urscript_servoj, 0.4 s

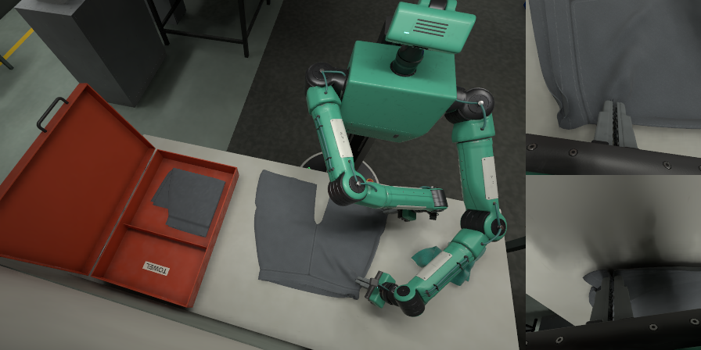R joints 80 -21 -113 84 -90 98 18, 341 145 827, 1 -49 -87, 100 1 1, 4. L joints 59 23 -68 66 94 -78 -77, 654 66 823, -22 -52 -83, -93 37 1, 4. Torso joints 655. Base. Camera 834 -229 1944, -42 -15 -89, -26 97 -4
servoj([1.3915, -0.3716, -1.9809, 1.4740, -1.5673, 1.7068, 0.3178]) # right
rq_move(247) # right
servoj([1.0355, 0.4002, -1.1822, 1.1597, 1.6407, -1.3691, -1.3503]) # left
rq_move(247) # left
set_torso([0.655])
set_base([0.000, 0.000, 0.0000])

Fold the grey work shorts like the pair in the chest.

servoj([1.4441, -0.2764, -1.9106, 1.6318, -1.5780, 1.6545, 0.3599]) # right
rq_move(255) # right
servoj([1.0867, 0.4051, -1.2235, 1.2490, 1.5490, -1.3724, -1.2003]) # left
rq_move(255) # left
set_base([0.000, 0.000, -0.0001])
